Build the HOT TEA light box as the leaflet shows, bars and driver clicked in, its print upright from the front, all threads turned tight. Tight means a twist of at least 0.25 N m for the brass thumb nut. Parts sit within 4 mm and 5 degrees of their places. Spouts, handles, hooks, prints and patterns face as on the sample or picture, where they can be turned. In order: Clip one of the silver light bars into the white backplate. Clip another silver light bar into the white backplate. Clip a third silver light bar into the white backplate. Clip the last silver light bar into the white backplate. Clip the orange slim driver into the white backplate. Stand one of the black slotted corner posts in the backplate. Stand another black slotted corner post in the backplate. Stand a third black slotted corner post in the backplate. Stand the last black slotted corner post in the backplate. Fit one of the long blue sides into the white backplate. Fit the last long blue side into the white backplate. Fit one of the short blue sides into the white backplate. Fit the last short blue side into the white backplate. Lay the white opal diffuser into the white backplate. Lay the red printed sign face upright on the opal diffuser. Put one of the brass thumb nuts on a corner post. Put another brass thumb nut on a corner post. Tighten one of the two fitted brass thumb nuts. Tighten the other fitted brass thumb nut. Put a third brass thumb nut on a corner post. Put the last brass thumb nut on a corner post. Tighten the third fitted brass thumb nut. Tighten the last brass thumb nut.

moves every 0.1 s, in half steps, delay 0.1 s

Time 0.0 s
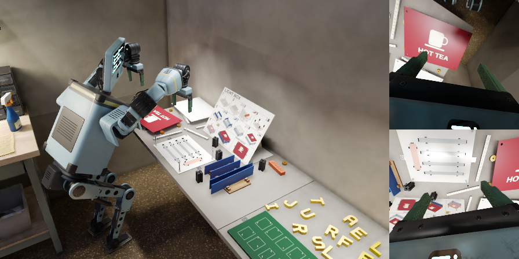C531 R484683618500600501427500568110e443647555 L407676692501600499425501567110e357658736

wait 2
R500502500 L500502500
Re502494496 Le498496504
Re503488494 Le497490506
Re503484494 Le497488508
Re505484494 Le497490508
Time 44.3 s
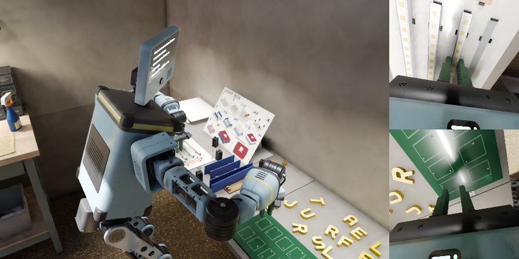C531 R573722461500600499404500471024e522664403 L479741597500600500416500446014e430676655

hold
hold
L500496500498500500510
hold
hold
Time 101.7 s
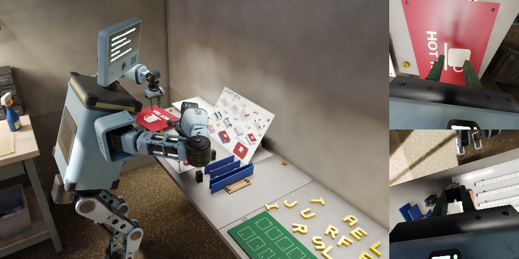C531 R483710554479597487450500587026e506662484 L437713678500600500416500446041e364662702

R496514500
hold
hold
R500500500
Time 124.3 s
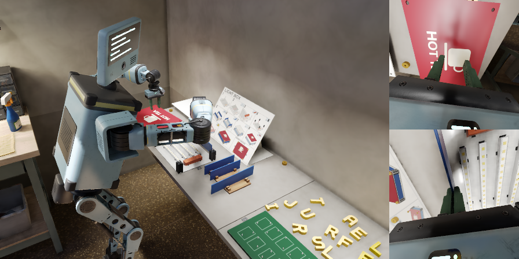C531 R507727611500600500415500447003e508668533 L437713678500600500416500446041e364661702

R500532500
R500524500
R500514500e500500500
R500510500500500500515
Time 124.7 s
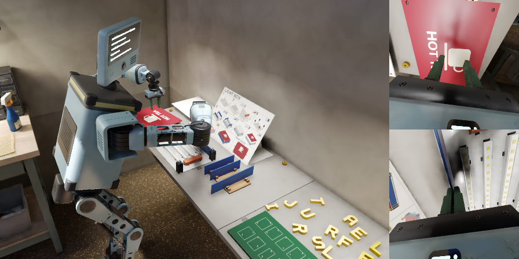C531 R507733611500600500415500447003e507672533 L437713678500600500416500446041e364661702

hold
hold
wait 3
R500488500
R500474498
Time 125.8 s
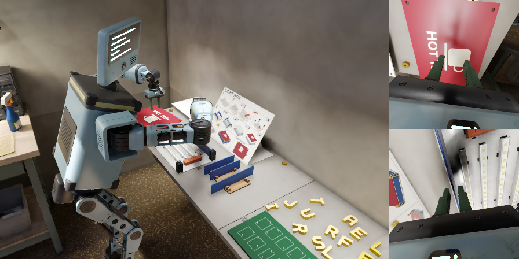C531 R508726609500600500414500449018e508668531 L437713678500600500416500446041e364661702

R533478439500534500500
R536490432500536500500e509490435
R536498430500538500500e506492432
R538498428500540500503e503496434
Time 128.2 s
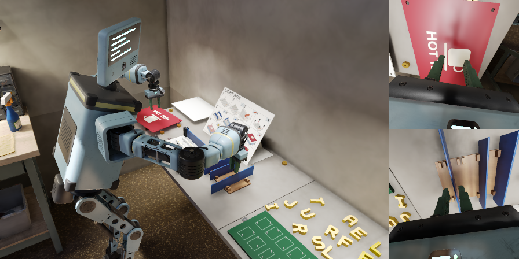C531 R549721530500600500443500582021e499665470 L437713678500600500416500446041e364662702

hold
hold
R500506500
R500514500
R500526500
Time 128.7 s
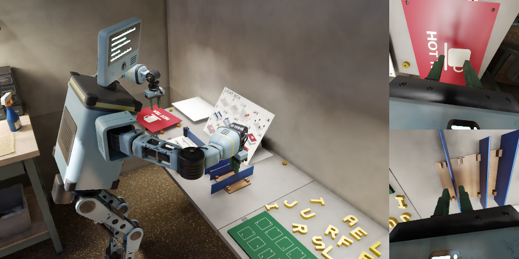C531 R549722530500600500444500583021e499665471 L437713678500600500416500446041e364662702

R500534500
R500538500
R500536500
R500526500
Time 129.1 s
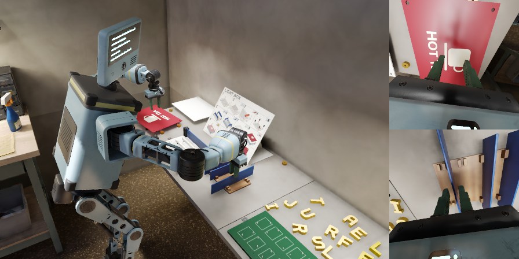C531 R549729530500600500444500583021e499667471 L437713678500600500416500446041e364662702

R500518500
R500508500
hold
hold
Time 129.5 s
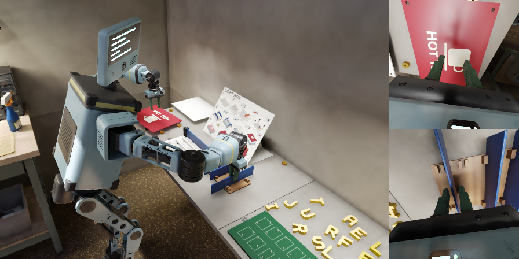C531 R549733530500600500443500582021e499669471 L437713678500600500416500446041e364662702

R500500500500500500479
hold
hold
hold
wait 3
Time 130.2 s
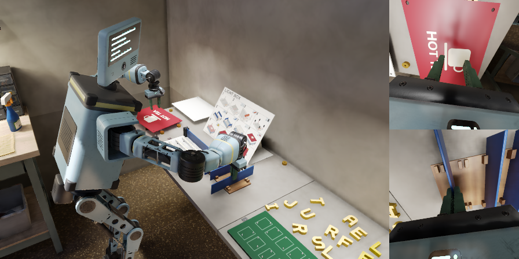C531 R549733529500600500443500582003e499669471 L437713678500600500416500446041e364662702

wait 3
R500490500
R498476500e498486496
R493456505500496500500e498480496
R485442510500492500500e497480494
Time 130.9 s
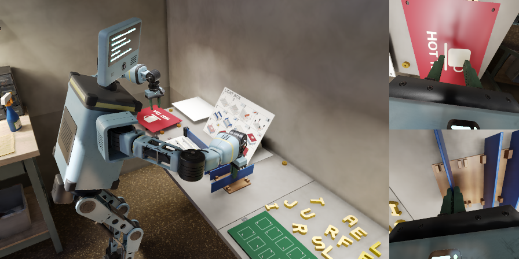C531 R549730530500600500443500582003e499668471 L437713678500600500416500446041e364662702

R467432520500484500500
R452430529500476500500
R439436537500470500500
R433446541500466502500
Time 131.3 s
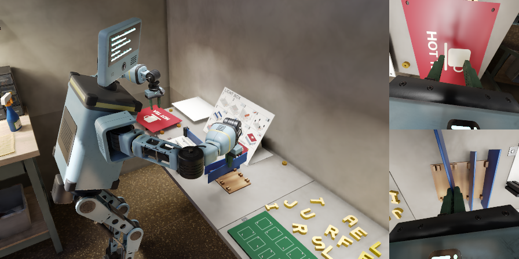C531 R541716535501600500432501574003e499664470 L437713678500600500416500446041e364662702

R429454544500462502500
R428458546500462500500
R426462546500462500500e508480517
R429468544500464502500
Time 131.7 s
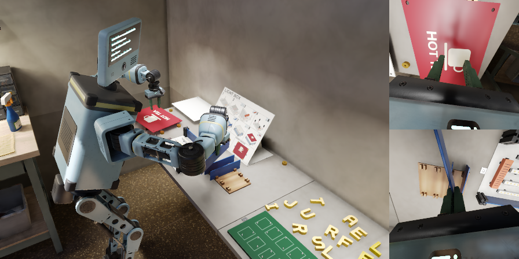C531 R526706544501600500415501552003e500661471 L437713678500600500416500446041e364662702

R429474544500464502500
R429482544500464502500
R429484544500462500500
R426488546500462500500
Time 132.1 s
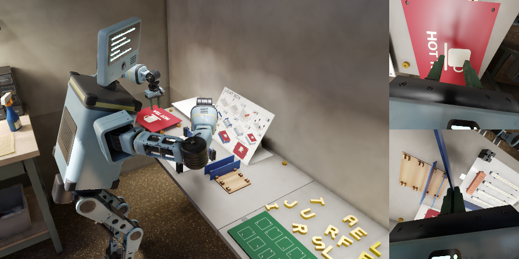C531 R511701554500600500404500528003e502658477 L437713678500600500416500446041e364661702

R426494546500464500500
R429500544500464502500e517490548
R429506544502464502500e514490552
R429510544502462500500
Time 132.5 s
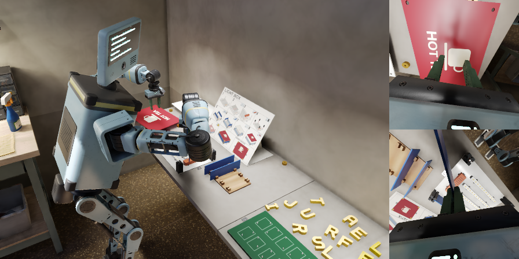C531 R495700563500600500400500500003e506656486 L437713678500600500416500446041e364661702

R428516546500462500500
R428524546500464502500
R428528546500464502500
R431532542500464500500
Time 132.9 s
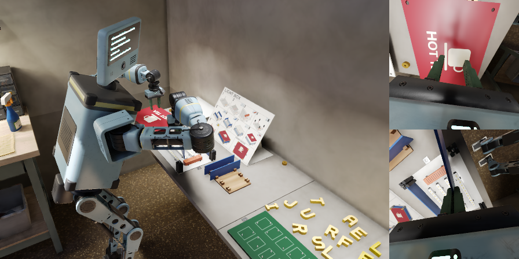C531 R479704573500600500404500473003e509657501 L437713678500600500416500446041e364661702

R433536541500466500500e506510573
R441538538502470500500
R457538527502478500500
R470534517500484500500
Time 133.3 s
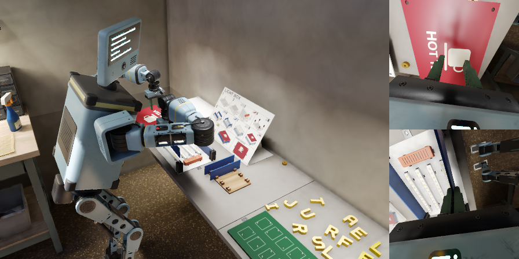C531 R466712582500600500413500451003e510659517 L437713678500600500416500446041e364662702

R485526508
R496516504
hold
hold
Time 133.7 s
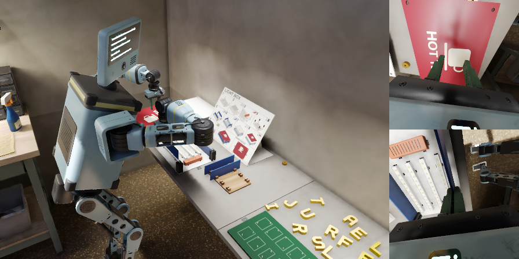C531 R463717583500600500415500447003e510663522 L437713678500600500416500446041e364662702

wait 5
R502502500
R500504500500500502500
R500508500
R500512500
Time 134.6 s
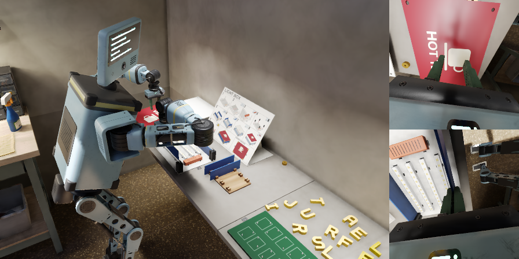C531 R463717583499600500415499447003e510663521 L437713678500600500416500446041e364662702

R500514500
R500512500
R500508500
R500506500
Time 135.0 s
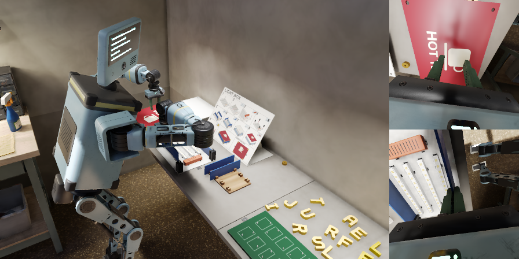C531 R463720583499600500415499447003e510665521 L437713678500600500416500446041e364662702

hold
hold
hold
R500504500
R500512500
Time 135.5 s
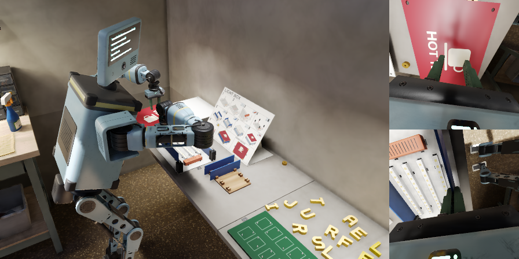C531 R463721583499600500415499447003e510666521 L437713678500600500416500446041e364662702

R500526500
R500536500
R500540500
R500540500
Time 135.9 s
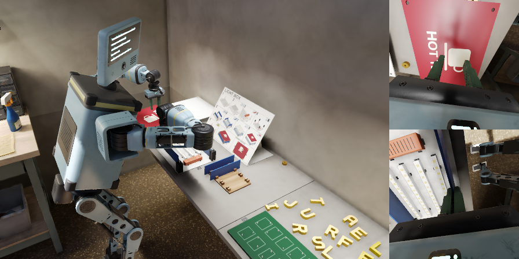C531 R463726583499600500415499447003e510669521 L437713678500600500416500446041e364662702

R500532500
R500522500
R500514500
R500510500500500500515
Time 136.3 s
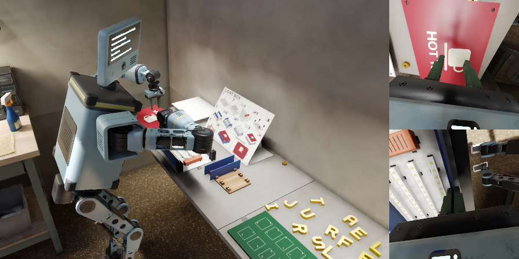C531 R463733583499600500415499447003e510673521 L437713678500600500416500446041e364662702

hold
hold
hold
hold
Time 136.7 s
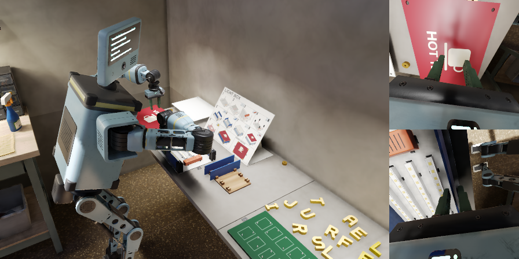C531 R463734583499600500415499447018e509674521 L437713678500600500416500446041e364662702

hold
hold
R500490500
R500476498
R504460496500502500500e502470496
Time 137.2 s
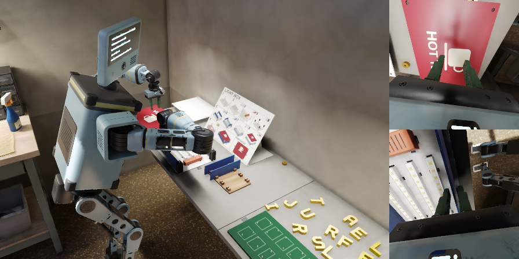C531 R463732583499600500415499447018e509673521 L437713678500600500416500446041e364662702

R511452493498506500500
R525454489500514500500
R538462484500522500500
R551476478500530500500
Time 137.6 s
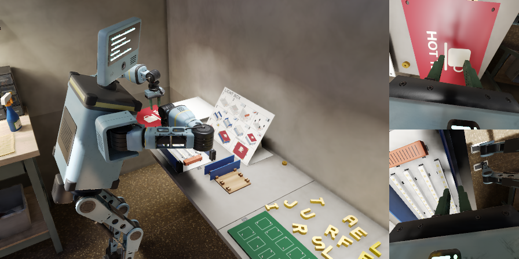C531 R467723581499600500412499453018e510667518 L437713678500600500416500446041e364661702

R559490473500536500500
R564498471500538500500
R566498471498536500500
R564496471498536500500
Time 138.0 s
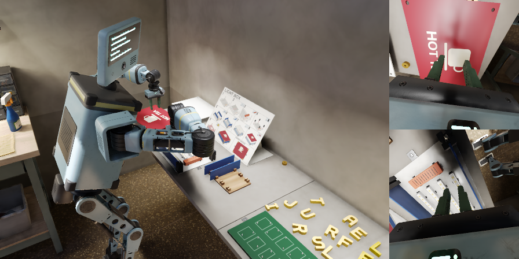C531 R480721576499600500403499478018e510666506 L437713678500600500416500446041e364662702

R564496471500538500503
R564498471500538498500e492492451
R564498471500536498500e491492457
R565498473500536500500e490494461
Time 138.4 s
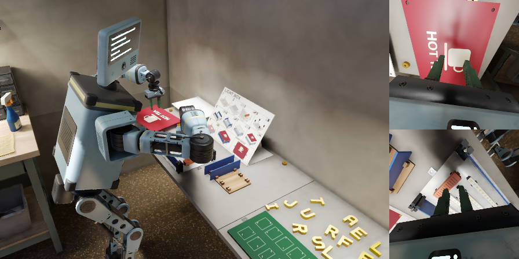C531 R494720569499600500400499505021e509665495 L437713678500600500416500446041e364662702

R563498473500538500500
R564496471500538498500
R564496471500538498500
R564496471500536500500
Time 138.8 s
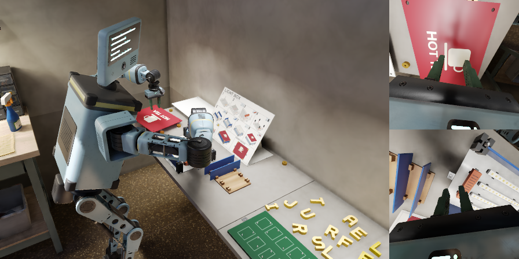C531 R508719563500600500405500533021e506664486 L437713678500600500416500446041e364661702

R566498471500536500500
R566498471500536500500
R564498471500538500500
R563498473500538500500
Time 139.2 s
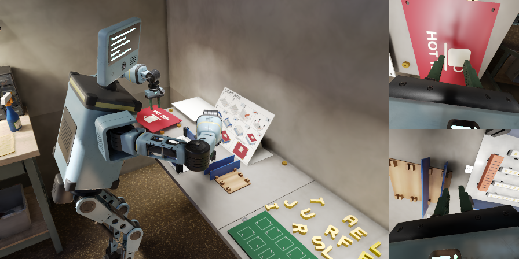C531 R522719557499600500418499557021e505664482 L437713678500600500416500446041e364661702

R563498473498536498500
R563500473498536498500e498494496
R557502474500534500500e498494496
R547506479500528500500
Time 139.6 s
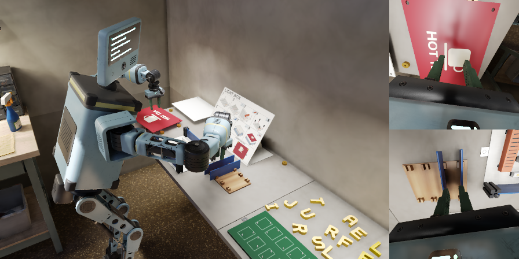C531 R535719551500600500436500577021e504664480 L437713678500600500416500446041e364662702

R534512484500518498500
R521514492500510498500
R508512497500506500500
R502508500
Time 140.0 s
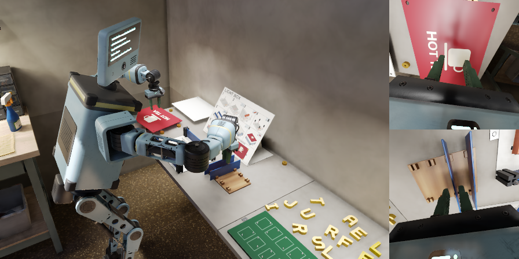C531 R541721548500600500446500584021e504665480 L437713678500600500416500446041e364662702

hold
hold
hold
R500506500
R500512500
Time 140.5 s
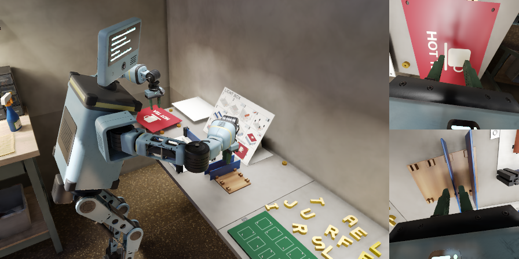C531 R541722548500600500447500585021e504665480 L437713678500600500416500446041e364662702

R500524498
R500534500
R500540500
R500536500
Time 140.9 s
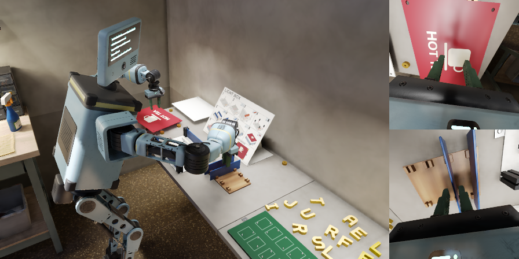C531 R541728548500600500447500585021e504667480 L437713678500600500416500446041e364662702

R500528500
R500518500
hold
R500502500
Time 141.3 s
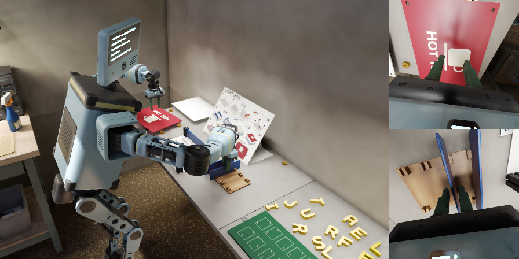C531 R541733548500600500447500585021e504669481 L437713678500600500416500446041e364662702

R500500500500500500479
hold
hold
hold
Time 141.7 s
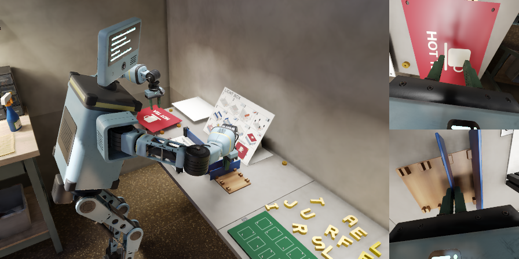C531 R541733548500600500447500585003e504669481 L437713678500600500416500446041e364662702

hold
hold
R500490500
R498478500
R494460503
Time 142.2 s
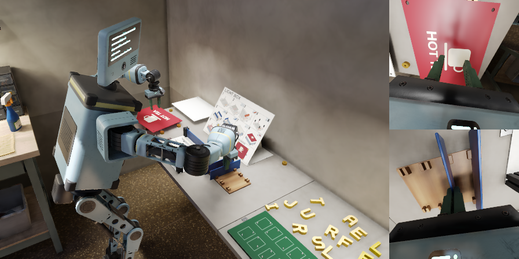C531 R541732548500600500447500585003e504669481 L437713678500600500416500446041e364662702

R483446508e500476498
R468436516
R451436525
R434448535
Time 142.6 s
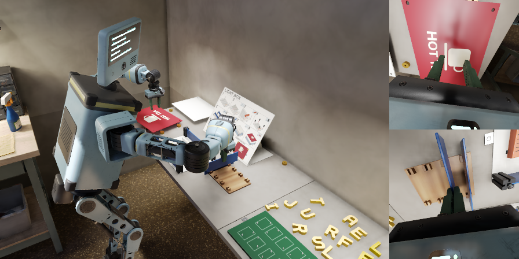C531 R536720550500600500447500585003e504665480 L437713678500600500416500446041e364662702

R421458541
R414472545
R412482544e509488525
R419496541e509490525
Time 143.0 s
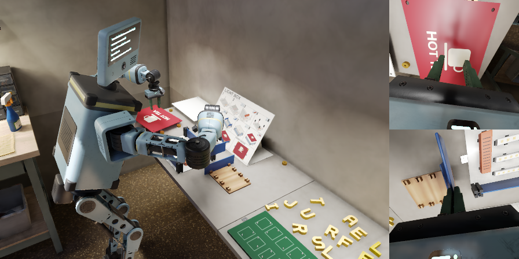C531 R520712559500600500447500585003e505662483 L437713678500600500416500446041e364662702

R427508536
R446518528
R466522518
R483518508
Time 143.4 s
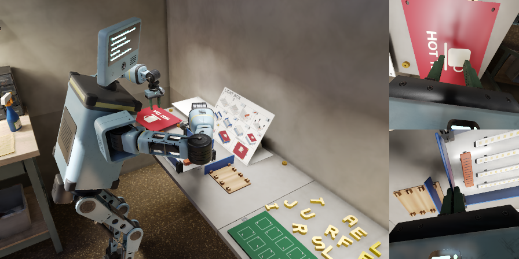C531 R506714566500600500447500585003e507662489 L437713678500600500416500446041e364662702

R494514503
hold
hold
hold
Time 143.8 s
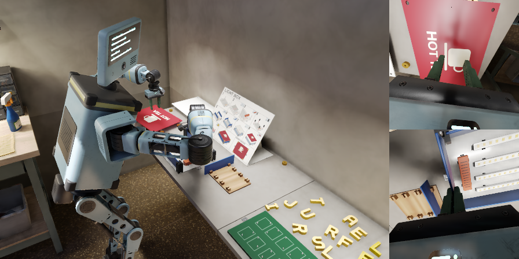C531 R504716567499600500447500585003e507663490 L437713678500600500416500446041e364662702

R500502498
R500506498
R500510500
R502512500
R500514500
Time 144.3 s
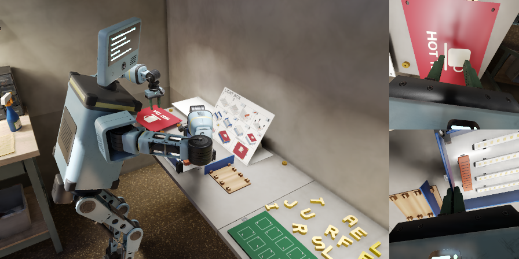C531 R504718567500600500447500585003e507664489 L437713678500600500416500446041e364662702

R500512500
R500508500
R500506500
hold
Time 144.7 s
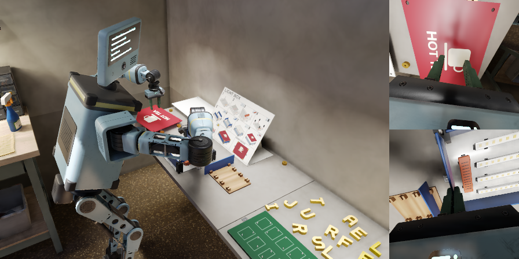C531 R504720567499600500447500585003e507665489 L437713678500600500416500446041e364662702

hold
hold
R500506500
R500514500
R500526500
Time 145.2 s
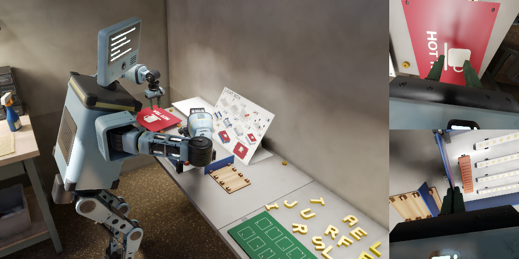C531 R504722567500600500447500585003e507665489 L437713678500600500416500446041e364662702

R500536500
R500540500
R500538500
R500532500
